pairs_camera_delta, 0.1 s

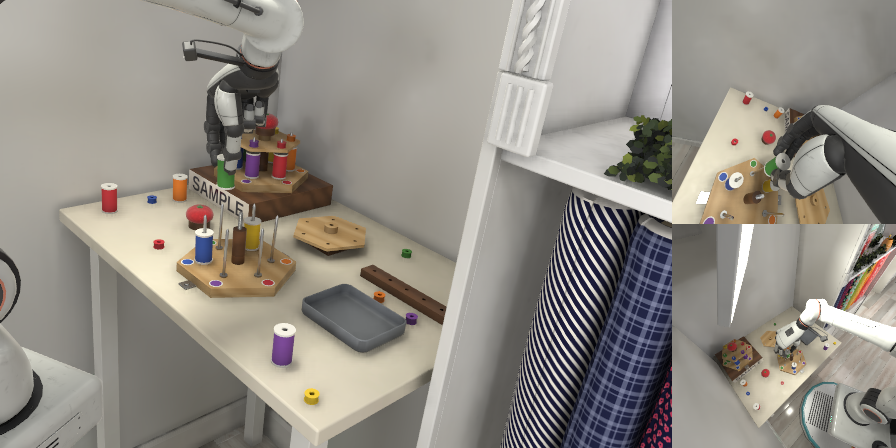R -191 -115 1149, -10 91 40, -39 -40 83, 22, tips 20 43 177, 34 85 179, 9 87 177, -14 61 80, -31 59 72. Camera 587, 12 -91 -41

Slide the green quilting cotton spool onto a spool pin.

position x=-5 y=-1 z=+11 rotation rx=+0.8 ry=+0.0 rz=+0.3 grip=-15 thumb thumb_x=+2 thumb_y=+16 thumb_z=-4 index index_x=-2 index_y=-10 index_z=-3 middle middle_x=+0 middle_y=-6 middle_z=-2 ring ring_x=+0 ring_y=+0 ring_z=+0 little little_x=+1 little_y=+0 little_z=+1
